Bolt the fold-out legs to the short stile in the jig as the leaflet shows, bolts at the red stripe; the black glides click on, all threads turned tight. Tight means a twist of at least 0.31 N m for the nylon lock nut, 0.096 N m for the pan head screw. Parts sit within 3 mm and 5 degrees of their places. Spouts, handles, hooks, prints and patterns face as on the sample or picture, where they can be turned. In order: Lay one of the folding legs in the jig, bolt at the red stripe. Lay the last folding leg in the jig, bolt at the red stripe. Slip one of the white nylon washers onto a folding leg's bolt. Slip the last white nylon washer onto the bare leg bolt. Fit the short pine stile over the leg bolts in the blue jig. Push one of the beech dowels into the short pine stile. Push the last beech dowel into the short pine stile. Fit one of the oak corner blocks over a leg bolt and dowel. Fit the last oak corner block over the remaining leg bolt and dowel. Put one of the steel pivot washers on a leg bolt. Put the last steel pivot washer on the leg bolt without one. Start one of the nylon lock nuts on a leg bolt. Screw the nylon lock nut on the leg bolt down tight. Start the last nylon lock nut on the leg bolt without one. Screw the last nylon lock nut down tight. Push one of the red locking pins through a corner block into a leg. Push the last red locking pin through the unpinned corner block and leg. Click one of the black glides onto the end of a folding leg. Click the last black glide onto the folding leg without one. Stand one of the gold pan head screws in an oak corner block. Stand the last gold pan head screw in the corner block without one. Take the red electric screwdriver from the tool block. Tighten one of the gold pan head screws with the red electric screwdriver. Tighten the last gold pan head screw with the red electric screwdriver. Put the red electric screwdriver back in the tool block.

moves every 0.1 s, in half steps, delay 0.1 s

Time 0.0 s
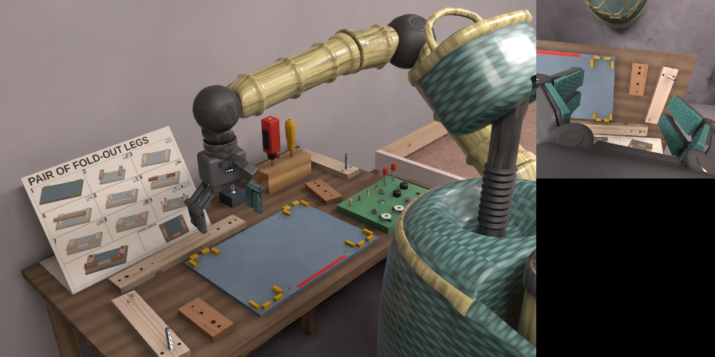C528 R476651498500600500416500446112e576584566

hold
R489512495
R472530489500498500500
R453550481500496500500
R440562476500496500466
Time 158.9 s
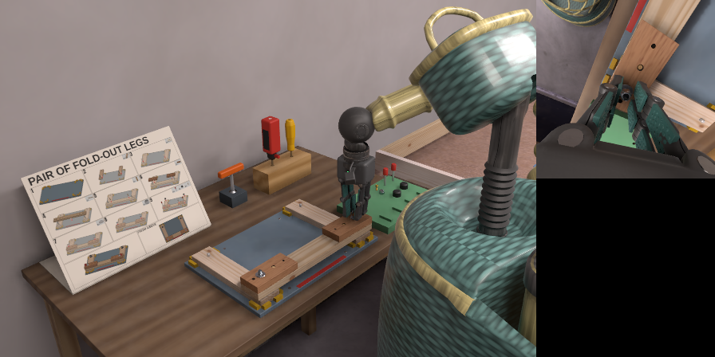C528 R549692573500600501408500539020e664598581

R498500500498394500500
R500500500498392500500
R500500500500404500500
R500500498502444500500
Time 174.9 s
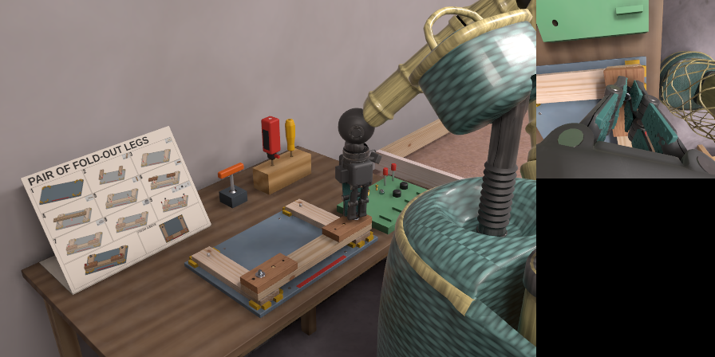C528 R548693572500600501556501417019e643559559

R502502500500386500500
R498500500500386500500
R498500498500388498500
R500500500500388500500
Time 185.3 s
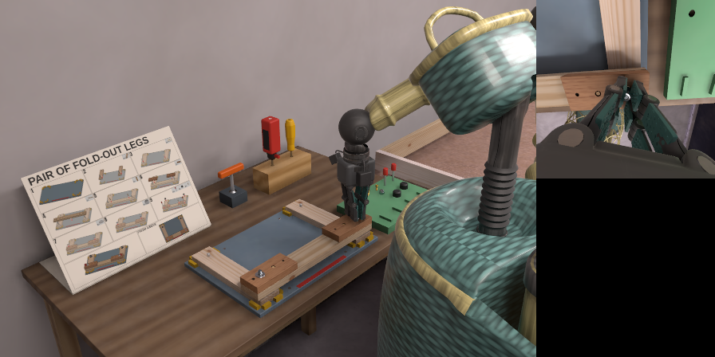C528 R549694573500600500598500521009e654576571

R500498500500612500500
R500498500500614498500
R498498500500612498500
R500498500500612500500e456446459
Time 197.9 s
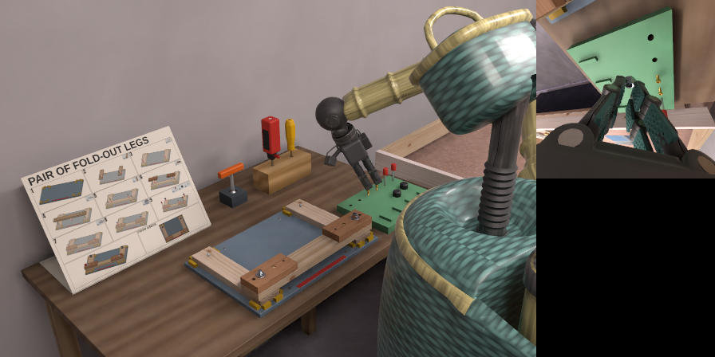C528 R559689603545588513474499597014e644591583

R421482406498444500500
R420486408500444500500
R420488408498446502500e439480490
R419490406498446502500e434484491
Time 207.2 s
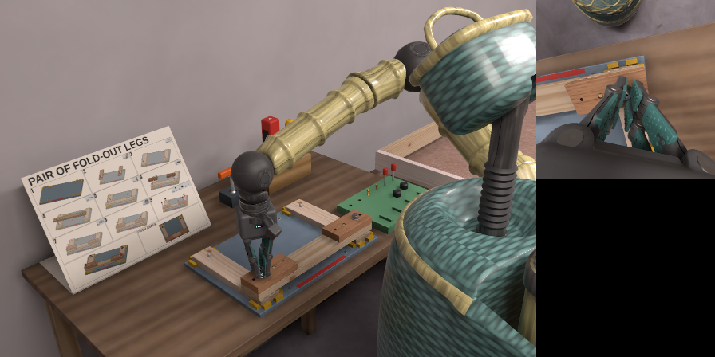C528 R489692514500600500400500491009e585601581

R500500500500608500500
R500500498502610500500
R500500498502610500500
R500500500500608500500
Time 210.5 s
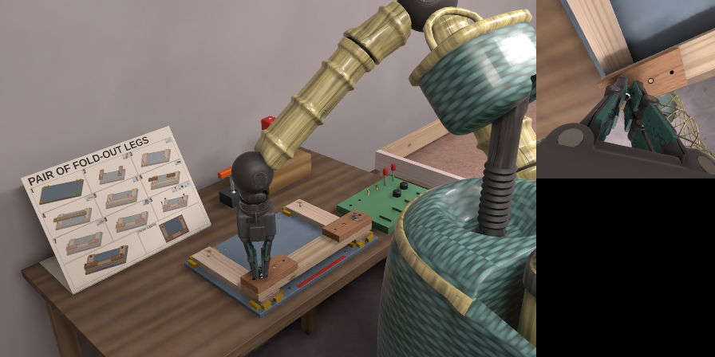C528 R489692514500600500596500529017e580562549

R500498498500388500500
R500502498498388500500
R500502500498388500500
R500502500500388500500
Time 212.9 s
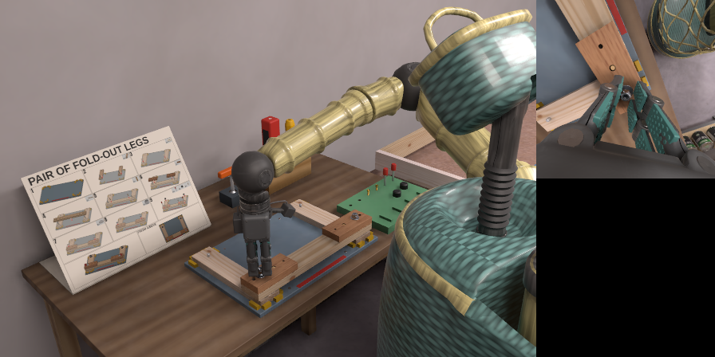C528 R490692514500600500504500400019e585616587

R498500498500544500481
R498502498500588500500e501478494
R500500498500608500500
R500500500500608500500
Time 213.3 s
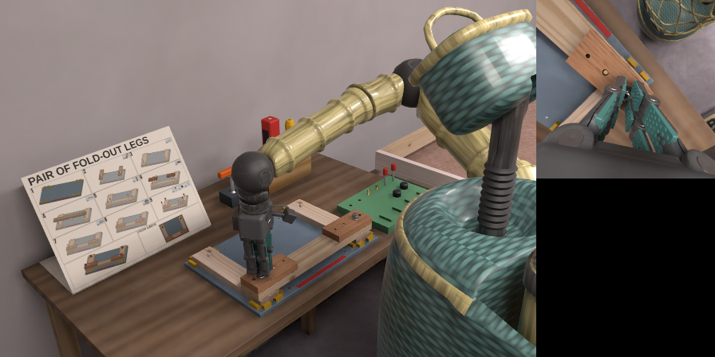C528 R489692514500600500454500411011e585612585

R502500500500608500500
R502500500500606500500e503468488
R502500500502606500500
R500500500502608500500
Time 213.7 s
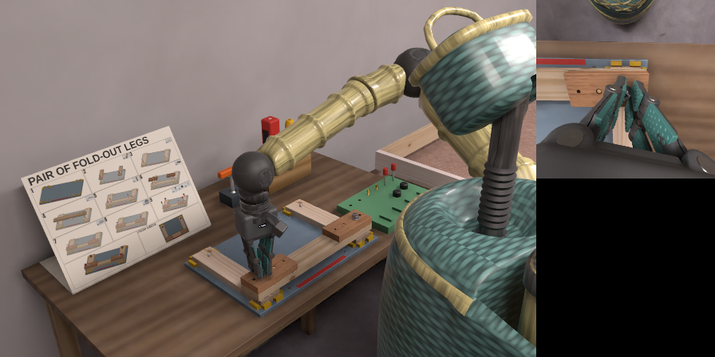C528 R489692514500600500405500470011e585605582

R500500500500608500500
R500500500500606500500
R500500500500608500500
R502500498500608500500
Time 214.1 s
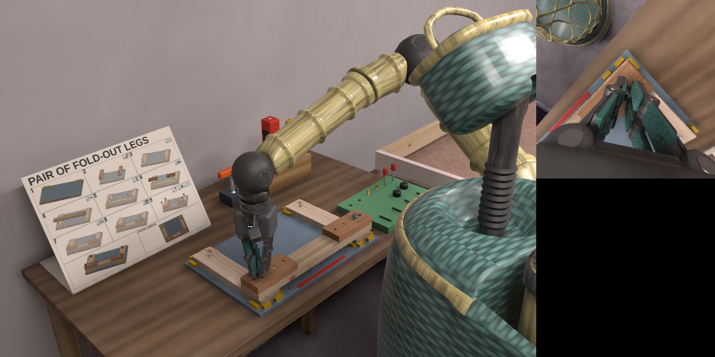C528 R489692514500600500412500547011e585595578

R502500498500608500500
R500500498500610500500e496456472
R500500498500612500500
R500500498500614500500
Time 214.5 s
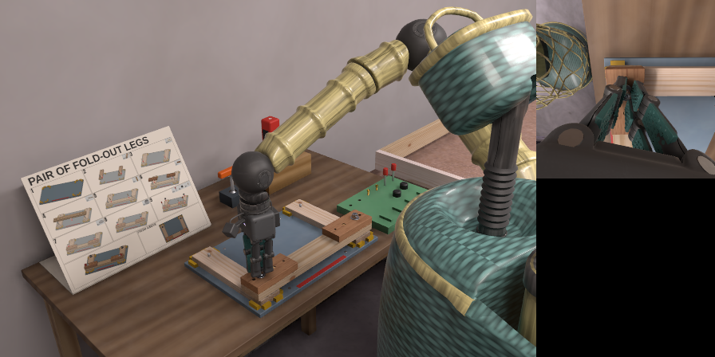C528 R489692514500600500473500596011e584586572

R500500498500614500500
R500500498500612500500
R500500498500612500500
R500500498500612498500
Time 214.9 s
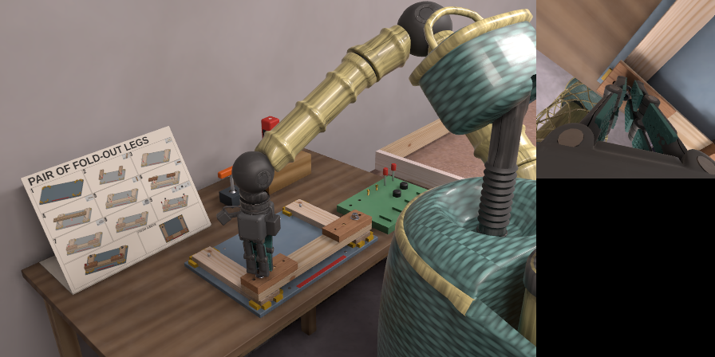C528 R489692514500600499554501584011e583574563

R500500498502612498500
R500500498502614500500
R498500498502612500500
R498500498500612500500
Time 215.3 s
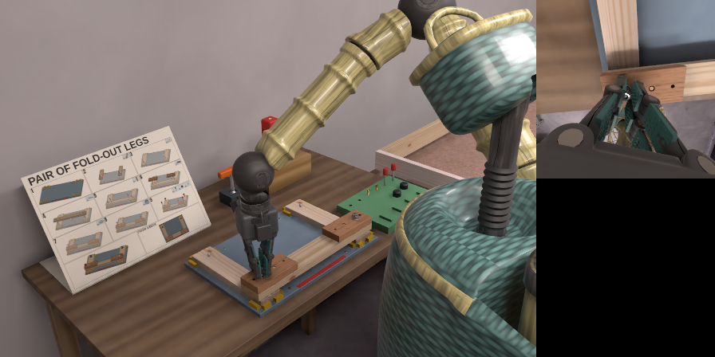C528 R490692514500600500598500518011e580562549

R498500498500612500500
R498500498500614500500e477444404
R500500500502592500500
R500500500502548498500
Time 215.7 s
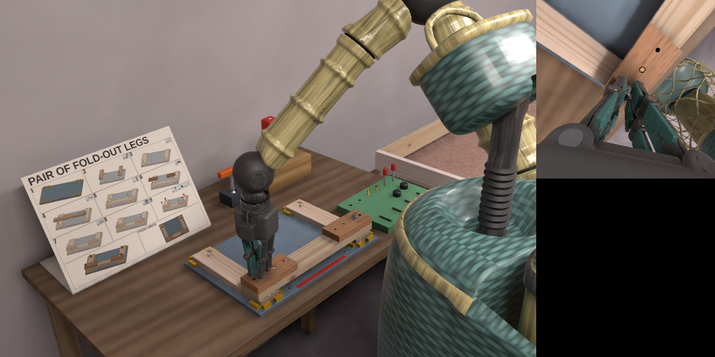C528 R490692514499600500583500444011e576551531

hold
hold
R500498500500454500510
R500500498500406500509
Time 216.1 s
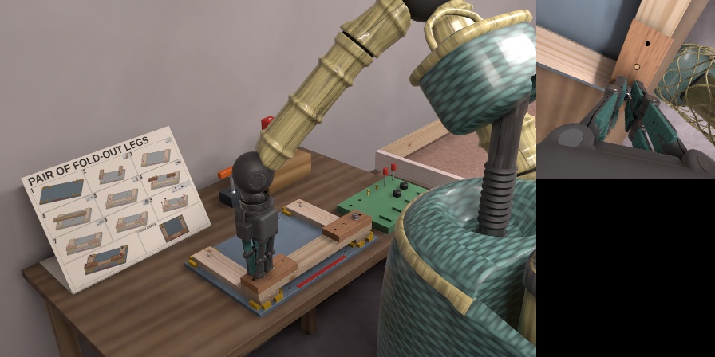C528 R490692514500600500586500449014e576552533

R500500500500386500500
R500500500500386500500
R498500498500388500500
R500500500500386500500
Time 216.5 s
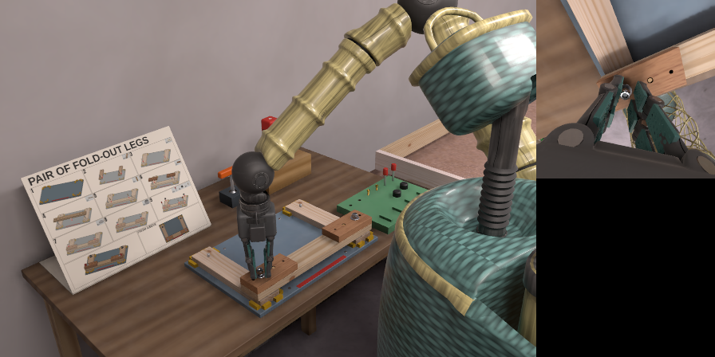C528 R489692514500600500596500529020e581564551

R500502502500386500500e514558565
R500500500500388500500
R500500498500388500500
R500500500500388498500
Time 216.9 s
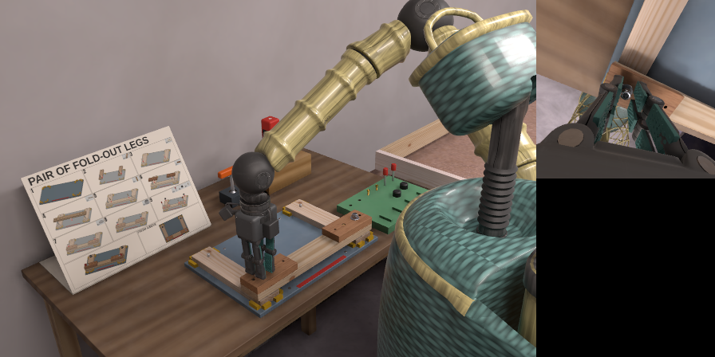C528 R489692514500600500542500591020e583576564

R500502500500388498500
R500500500500388500500
R500500500498390500500
R500500500498392500500
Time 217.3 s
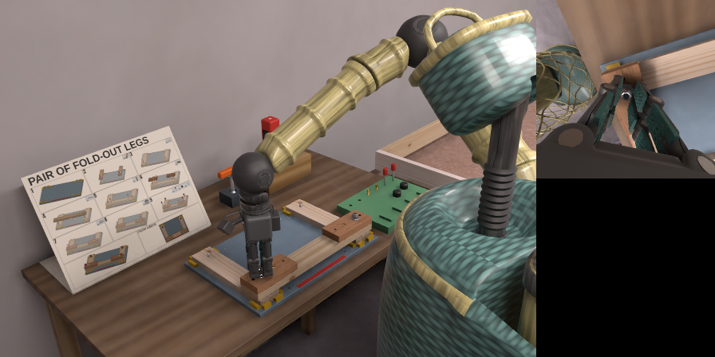C528 R490692514500600500462500593020e585589574

R500502500500392500500
R500502498500392500500
R500500498500392498500
R500500500500394500500
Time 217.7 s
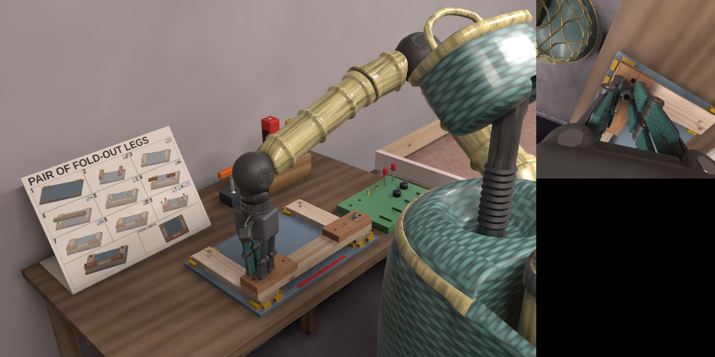C528 R490692514500600500407500537020e585599579

R498500500500394500500
R500500500500394500500
R500500500500392500500
R500502498500392498500
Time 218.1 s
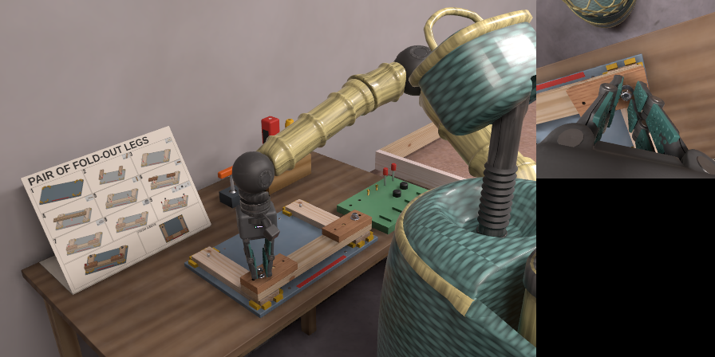C528 R489692514500600500408500460020e585607583

R500500500500394498500
R500500500500392500500
R500500500500392500500
R500500500500392500500
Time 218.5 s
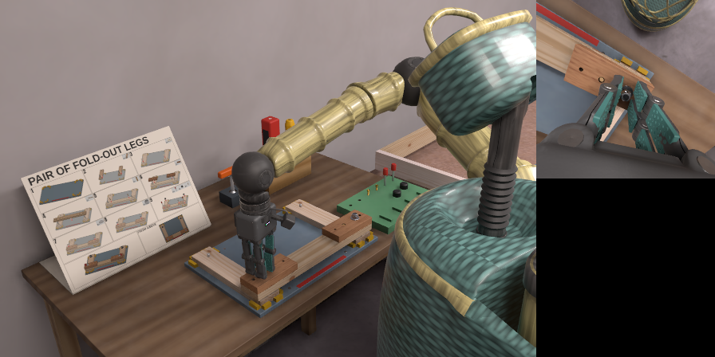C528 R490692514500600500464500407020e585614586

R498500498500410500500
R500500498500450500500
R500500500500484500500
hold
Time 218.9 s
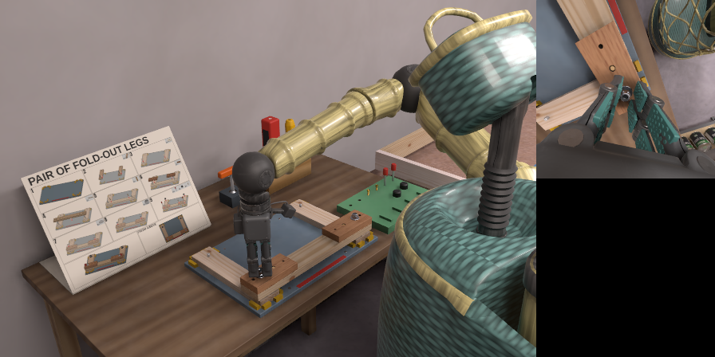C528 R490692514500600500506500400020e585618587

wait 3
R500500498
hold
hold
R498500500500544500481
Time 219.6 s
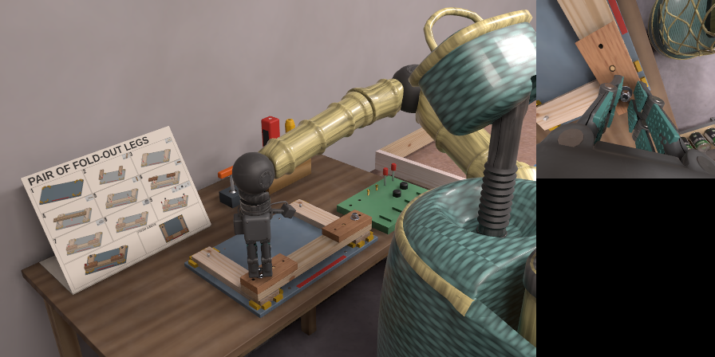C528 R490692514500600500506500400020e585618587

R498500500500588500500
R500500500500606500500e500470490
R502500500500608500500
R502500500500608500500
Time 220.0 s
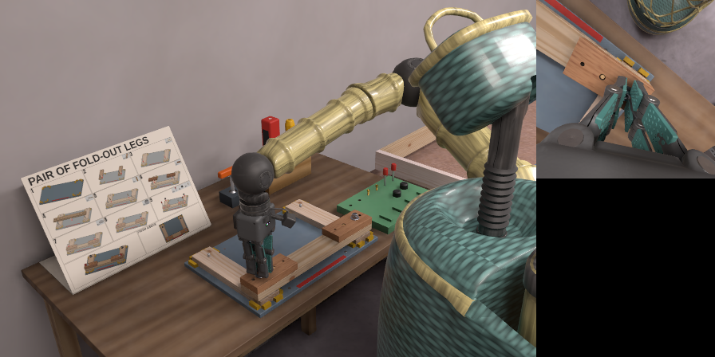C528 R489692514500600500439500421009e585612585

R500500498502606500500
R500498498500606500500e499464485
R500498498500608500500
R502498498500608500500
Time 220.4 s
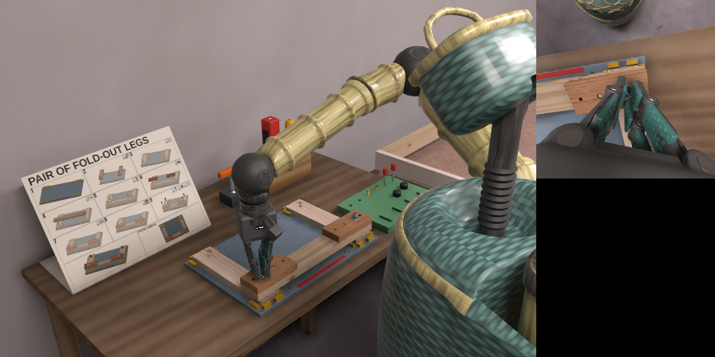C528 R489693514500600500401500488009e585604582

R502498498500608500500e500462482
R500498498500608500500
R500498500500608500500
R500498498502608500500
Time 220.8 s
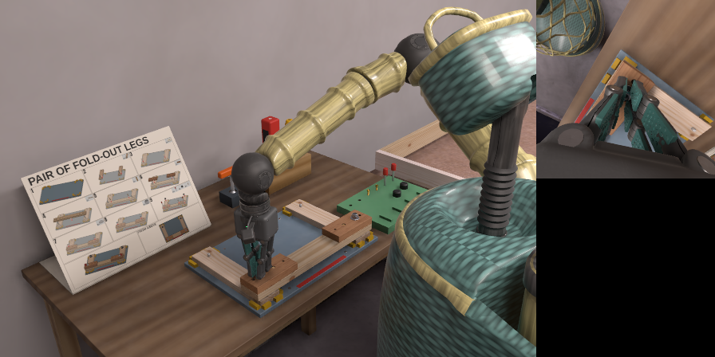C528 R489693514500600500422500562009e584595577

R500498498502608500500
R500498498500610500500
R500498498500610500500e496456470
R500498498502612500500
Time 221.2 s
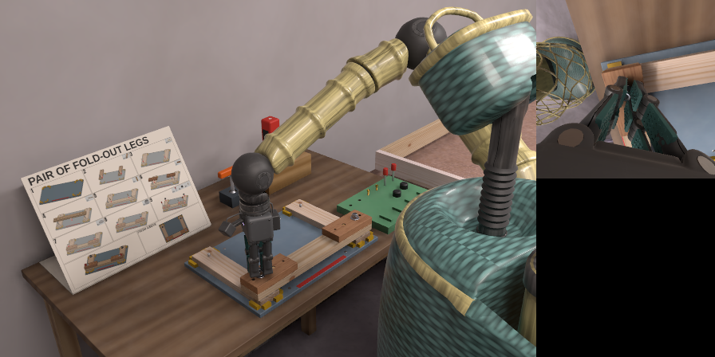C528 R489693514500600500491500600009e584585571

R500498498502612500500
R500498498500614500500
R500498498500612500500
R500498498500612500500
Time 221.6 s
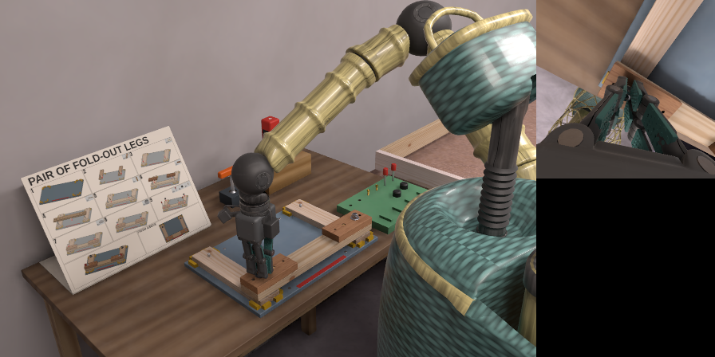C528 R489693514500600499568501574009e582573562

R500498498502614498500
R500498498502614498500
R500498498500614500500
R500498498500614500500
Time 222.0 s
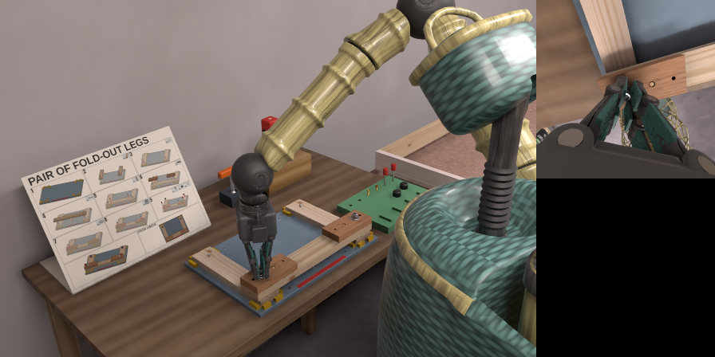C528 R489693514500600499600500499009e580561548

R500498498500614500500
R500498500502596498500
R500498500502552498500
R500498500500516500500
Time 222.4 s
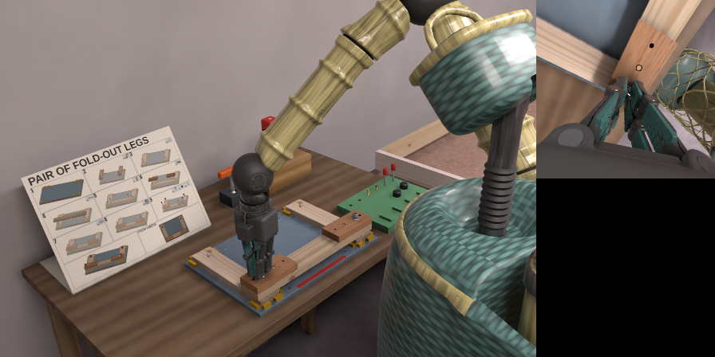C528 R489693514500600500579500439009e576552534

hold
hold
R500498498500454498511e508514528
R500498498500408498500
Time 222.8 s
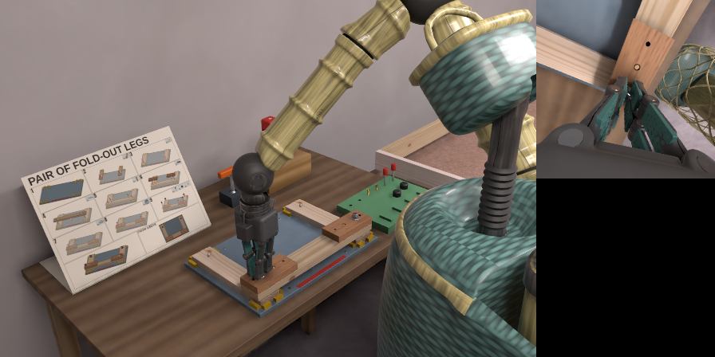C528 R489693514500600500586500449009e577554536

R502498500500388500500
R500500500500386500500
R500500500500386500500
R500502500500386500500
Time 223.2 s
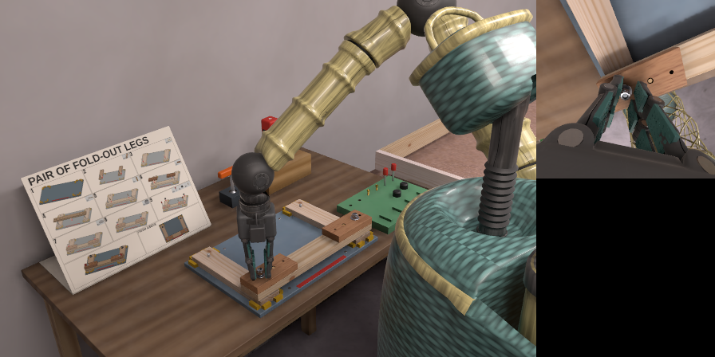C528 R489692514500600500595500530020e581565553

R500502500498388500500
R500500500498388500500
R500500500500388500500e508554547
R500500498500386500500
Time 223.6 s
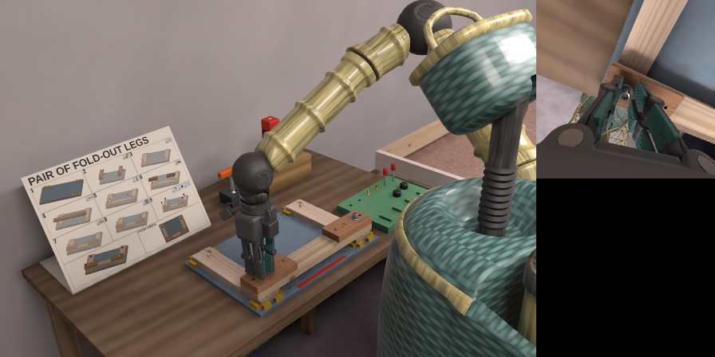C528 R489692514500600500543500590020e583578566

R500500498500386498500
R500502500500388498500
R498502500500390500500
R498500500498392500500
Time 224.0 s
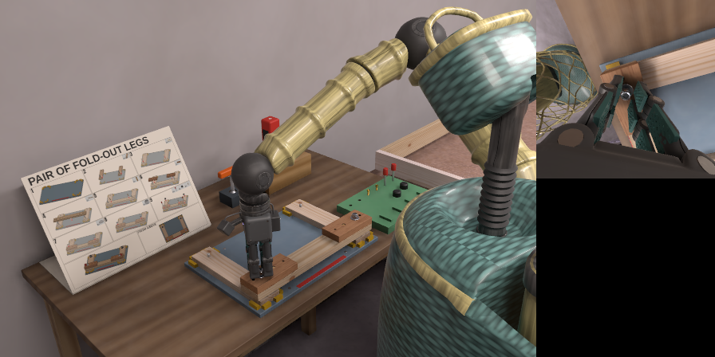C528 R489692514500600500462500593020e584590574

R500500500498392500500
R500500500500392500500
R500500498500392500500
R500500498500392500500
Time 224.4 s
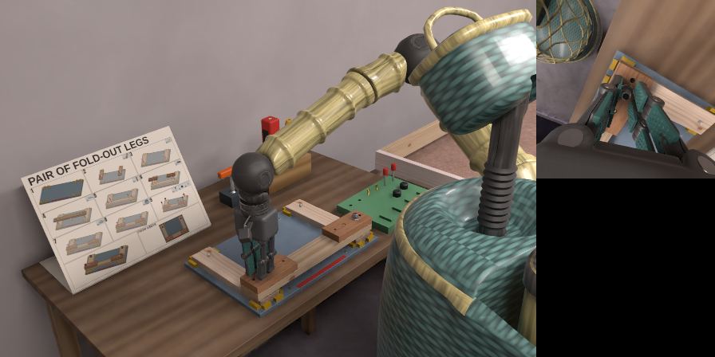C528 R489692514500600500407500537020e585600580

R500500500500394500500
R500502500500392498500
R500502498500392498500
R498500500500392500500
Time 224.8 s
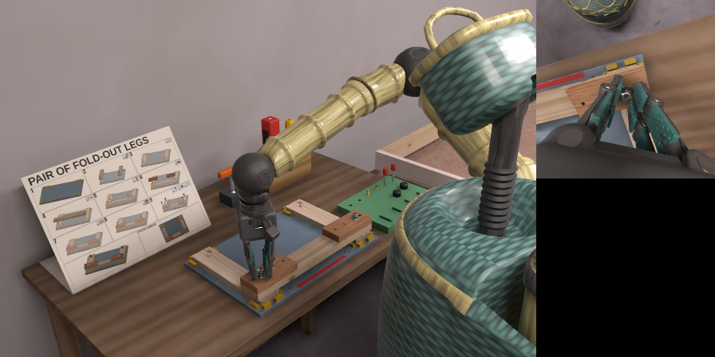C528 R489693514500600500409500459020e584608583

R500500500500394500500
R500500500500392500500
R500500498500392498500
R500500500500392498500
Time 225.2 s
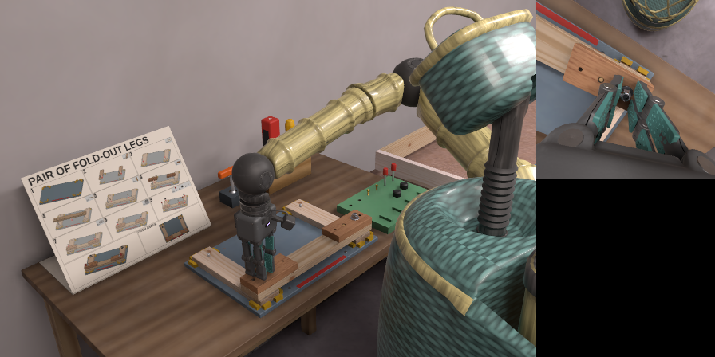C528 R489692514500600500465500406020e584615586

R500500500500410500500
R500500500500450500500
R500500498500484500500
R498500498
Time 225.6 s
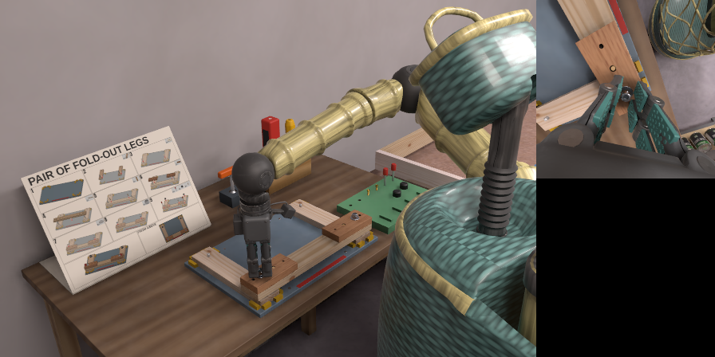C528 R489693514500600500506500400020e584618587

hold
R500500500500518500480
R500500500500558500500e502490498
R500500500500592500500
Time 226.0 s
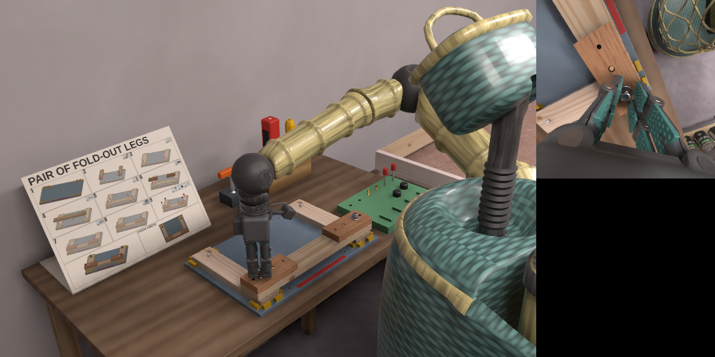C528 R489693514500600500488500401012e584617587

R500500500500604500500
R500498500500606500500
R500498500500608500500e501468488
R500498500502608500500
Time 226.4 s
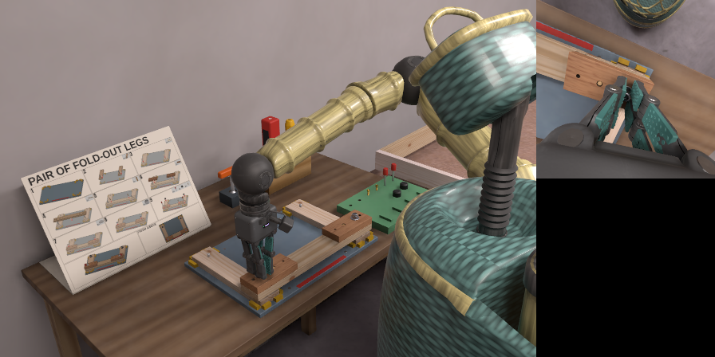C528 R489693514500600500421500438011e584610584

R500498500502608500500
R500498500502608500500
R500498500500608500500e501466486
R500498500500610500500
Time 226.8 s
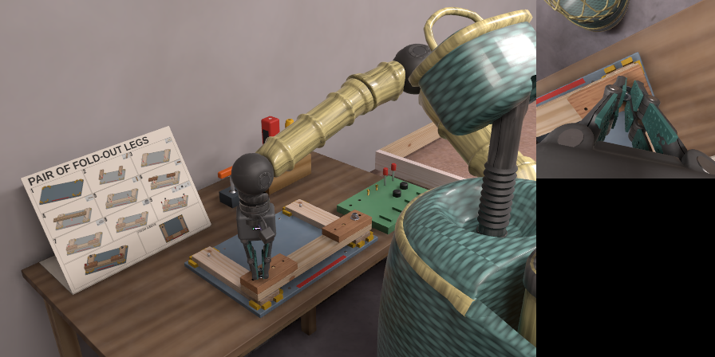C528 R489693514500600500401500513011e585603581

R500498500502608500500
R500498500502608500500
R500498500502608500500
R500498500500608500500
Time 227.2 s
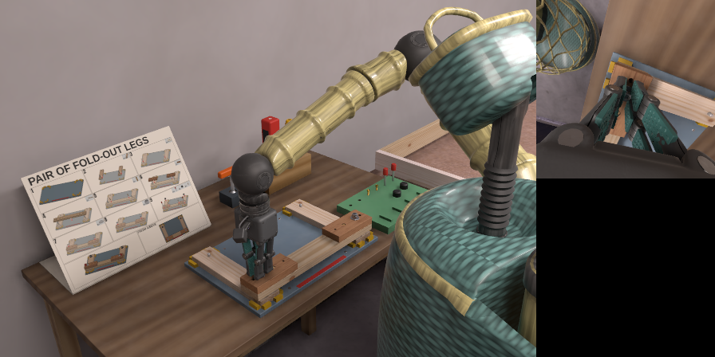C528 R489693514500600500440500580011e584593576

R500498500500610500500
R500498498502612500500
R500498498502614500500
R502498500500612500500e494450462
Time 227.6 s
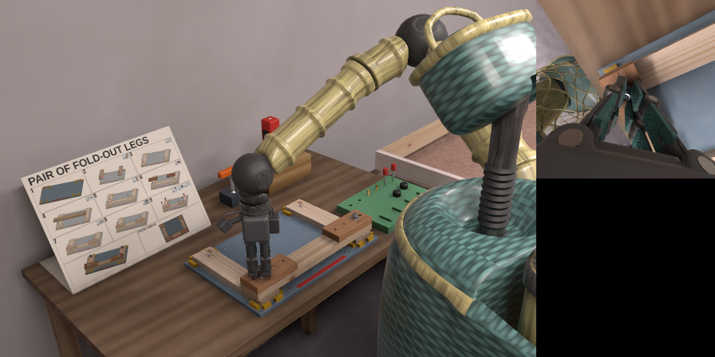C528 R489693514500600500518500598011e583582569

R502498500500612500500
R502498498502612498500
R500498498502614498500
R500498498500614500500
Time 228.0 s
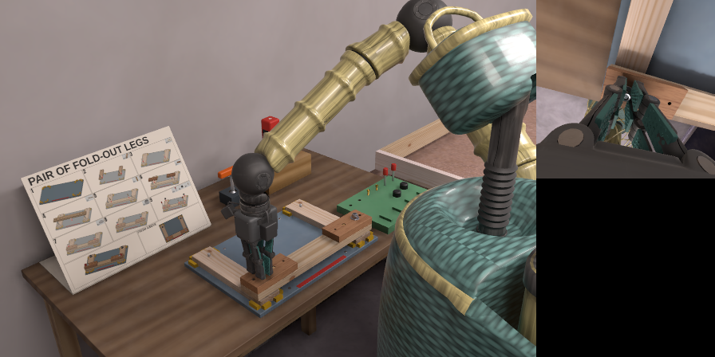C528 R489693514500600500585500553011e582570559

R500498498500614500500
R500498498500614498500
R500498498502614498500
R500498498502614500500
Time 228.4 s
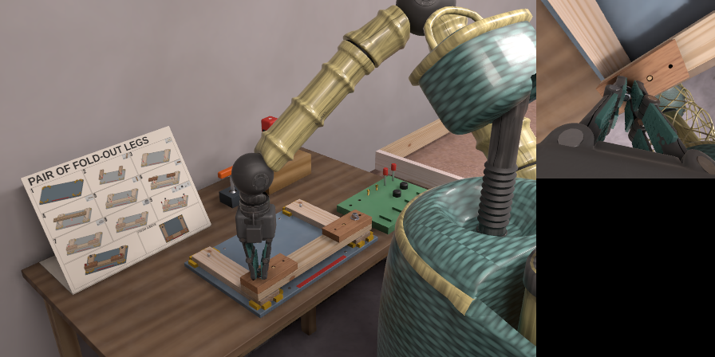C528 R489693514500600500596500473011e578558544

R500498498500584500500
R500498498500538500500
R500498500500510500500
hold
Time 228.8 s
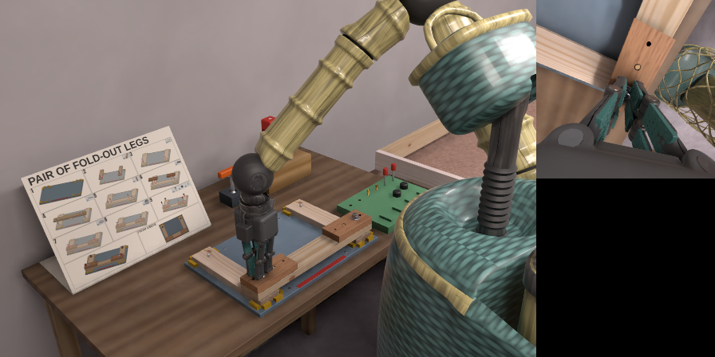C528 R489693514500600500579500439010e576553535

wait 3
R500496498
hold
hold
R500496498500456500510
R500496498500412500509
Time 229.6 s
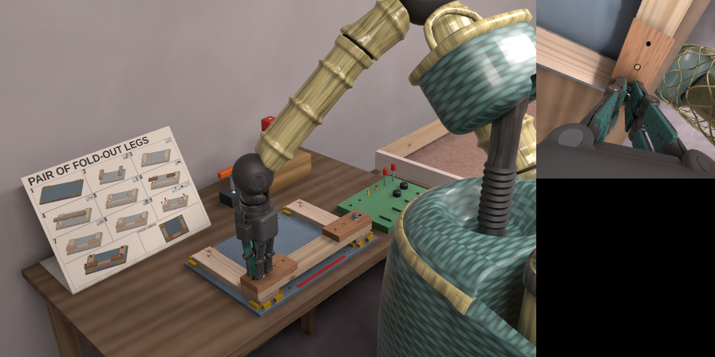C528 R489693514500600500586500448011e577554538

R500498500498394500500
R500500502500394498500
R500502500500394498500
R500502498500394500500e515554561
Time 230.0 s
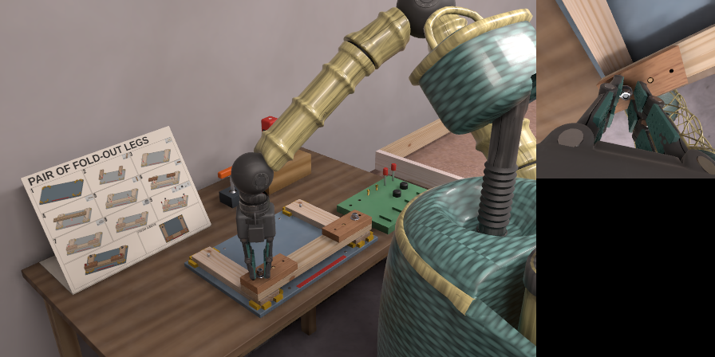C528 R489692514500600500597500524020e581566554

R502502500498396500500
R500500500498394500500
R498500500500394500500
R500500500500394500500
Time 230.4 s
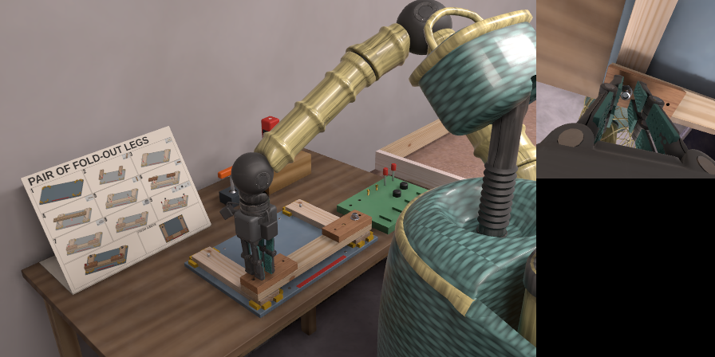C528 R489693514500600500552500586020e583578566

R500500498500394500500
R500500498500394500500
R500502500500394500500
R500500500500394498500
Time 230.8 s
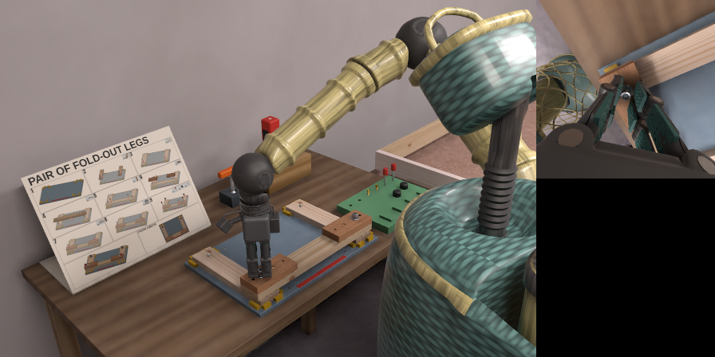C528 R489692514500600500476500597020e584590574

R500500500500394498500
R500500500498394500500
R500502498498394500500
R500500500500394500500
